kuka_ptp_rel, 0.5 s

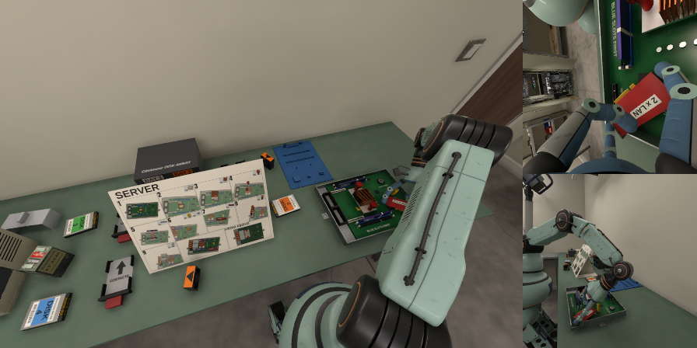R joints 52 61 64 -10 95 -9, 223 -413 61, -61 41 -68, 48 -50 -72, 109, tips 0 28 102, 66 38 147, -71 41 146. Torso joints 300. Base. Camera 43 190 695, 59 -17 -79, -27 -96 0

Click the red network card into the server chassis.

PTP_REL {A1 0.32, A2 0.14, A3 -0.28, A4 -0.21, A5 0.09, A6 -0.28}
GRIP(108.2)
SET_thumb({thumb_x 0.0, thumb_y -0.1, thumb_z -1.8})
SET_index({index_x -1.0, index_y -0.1, index_z -0.1})
